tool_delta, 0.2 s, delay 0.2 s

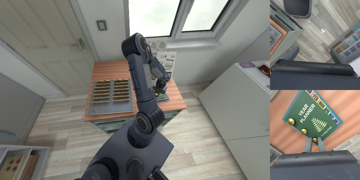R 194 686 418, -1 100 0, 87 1 -49, 20. L -607 456 17, 0 100 0, -69 0 -72, 110. Base. Head -46 56. Camera 757, 0 83 56, 100 0 0

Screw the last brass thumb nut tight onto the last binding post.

R500500500500500513510 L500500500 B500500500
